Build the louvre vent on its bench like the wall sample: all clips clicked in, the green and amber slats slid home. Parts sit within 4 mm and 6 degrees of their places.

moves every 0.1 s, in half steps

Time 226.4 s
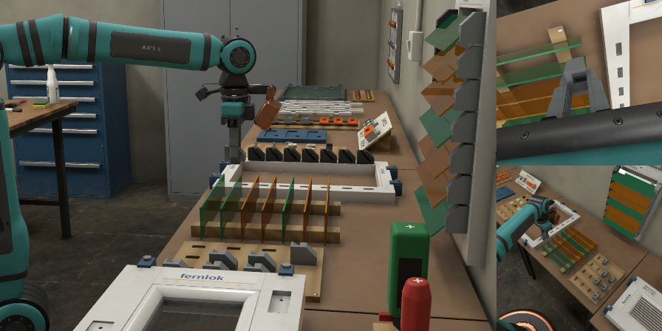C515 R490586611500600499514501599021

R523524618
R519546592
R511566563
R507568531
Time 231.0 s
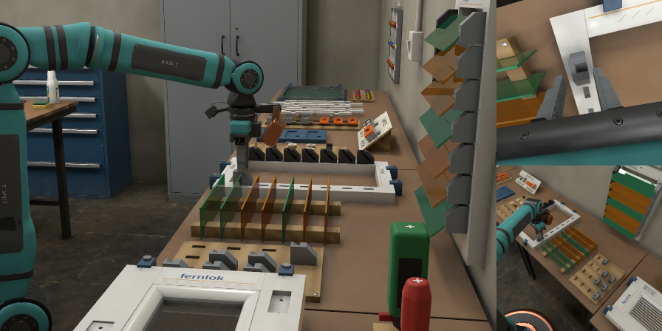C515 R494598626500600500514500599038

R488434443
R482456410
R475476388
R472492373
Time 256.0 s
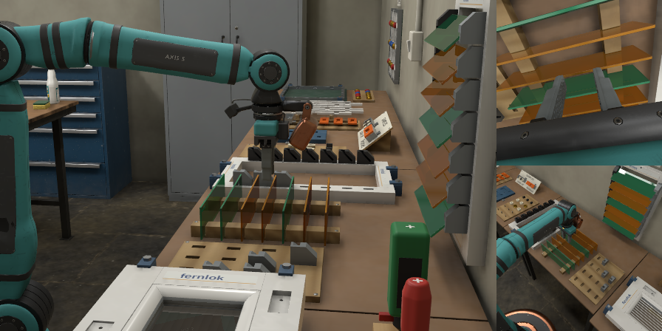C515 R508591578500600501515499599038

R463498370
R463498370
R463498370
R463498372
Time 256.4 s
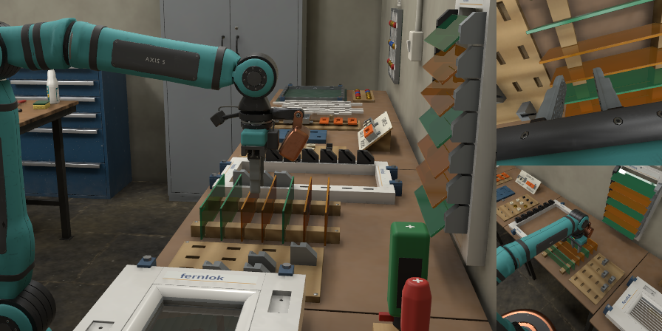C515 R501591555500600501515499599038

R463498372
R463498370
R463498370
R465498370
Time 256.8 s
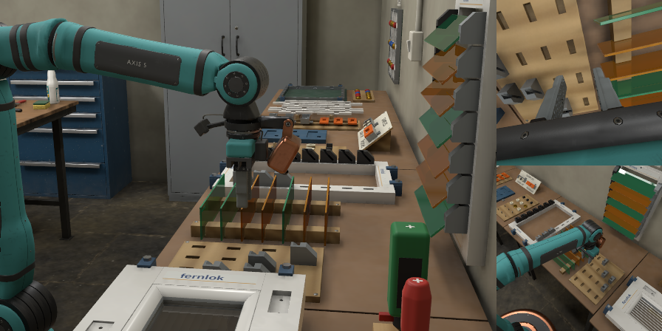C515 R495591533500600501515499599038

R465498370
R465498370
R463498370
R464502376
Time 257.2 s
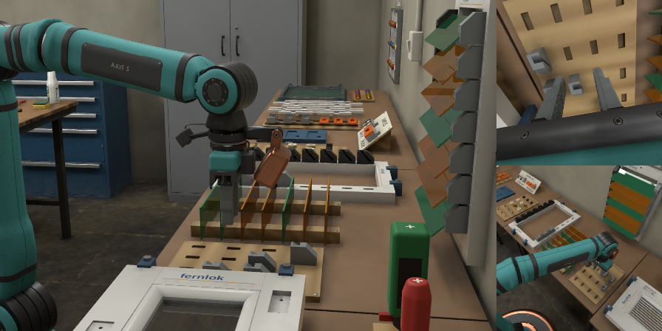C515 R489591510500600501515499599038

R468512392
R475526415
R484534446
R492536473
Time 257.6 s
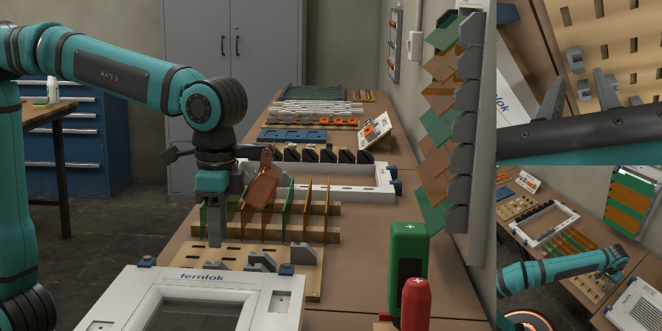C515 R485596495500600501515499599038

R497524492
hold
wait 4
R498498502
R497498505
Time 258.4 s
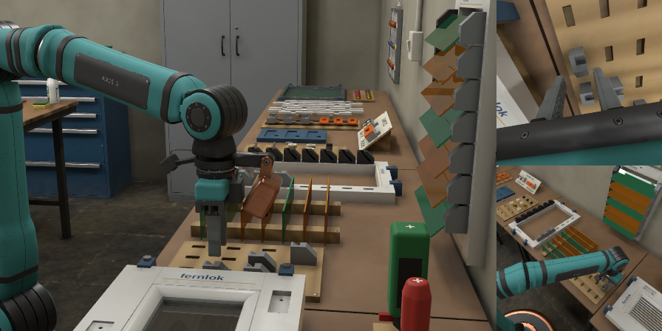C515 R485598495500600500515500599038

hold
hold
hold
R498510500
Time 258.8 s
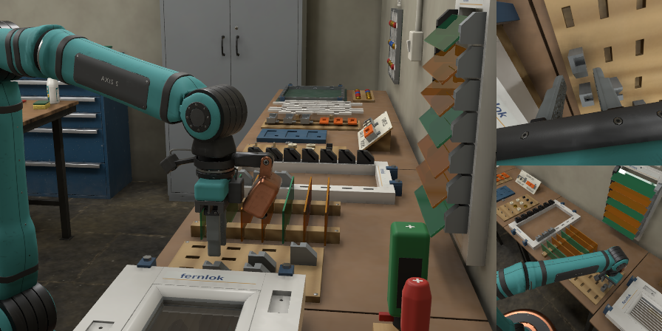C515 R485598495500600500515500599038

R498526502
R498544502
R498554502
R498550502
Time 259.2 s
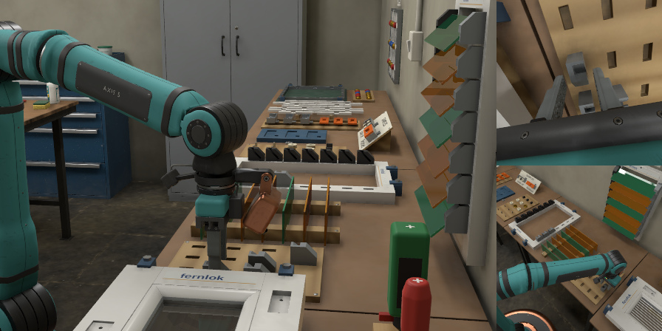C515 R485606495500600500515500599038

R498540502
R496522503
hold
hold
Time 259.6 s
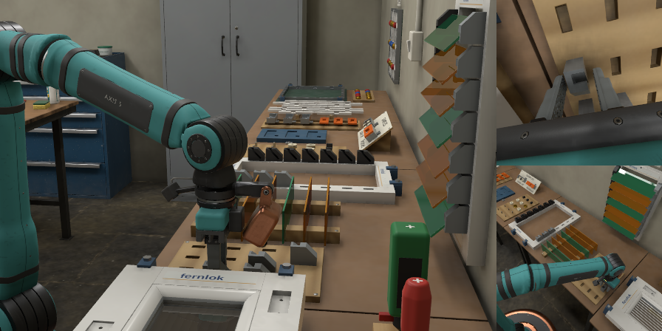C515 R485611495500600500515500599038

R498498500500500500462
hold
hold
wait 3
R498496502
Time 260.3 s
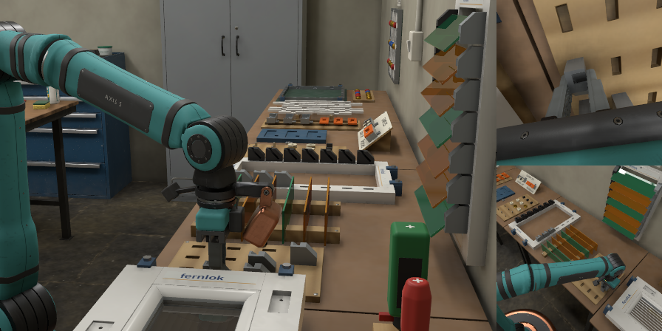C515 R485611495500600500515500599021

R498488502
R498474502
R498450502
R498428502
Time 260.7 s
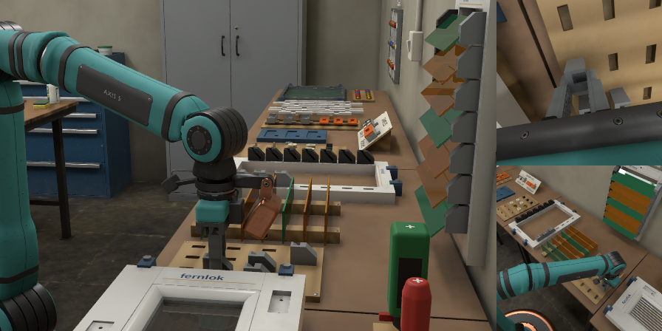C515 R485606495500600500514500599021

R501404510
R505394521
R518406552
R528432581
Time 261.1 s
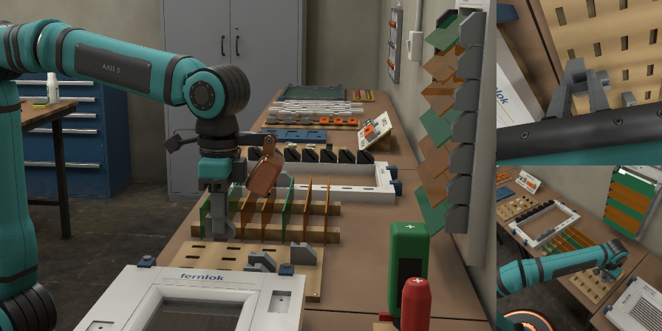C515 R486590499500600500515500599021

R538462608
R542482621
R545494627
R545498629
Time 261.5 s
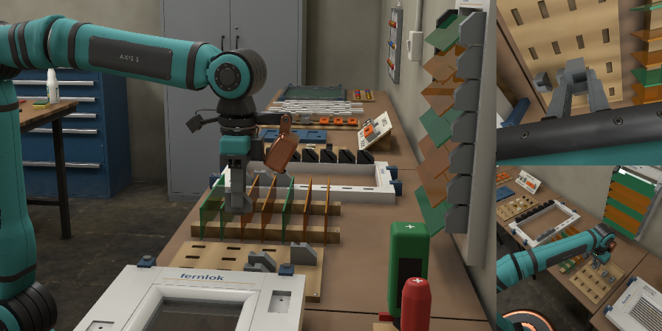C515 R495586521500600499514501599021

R547500629
R545500629
R545500629
R545498629
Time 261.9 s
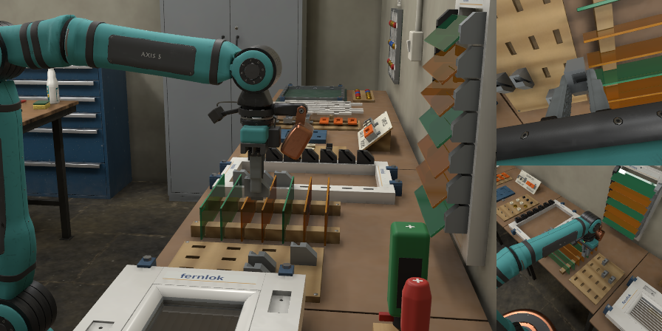C515 R503586544500600499514501599021

R547498629
R547498629
R547500629
R545500629
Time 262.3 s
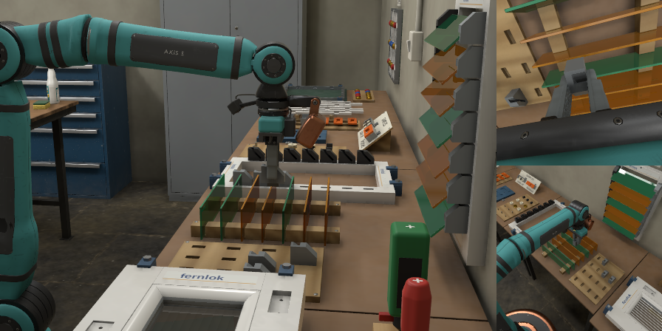C515 R511586563500600499514501599021

R545500629
R547500629
R547500629
R547498627
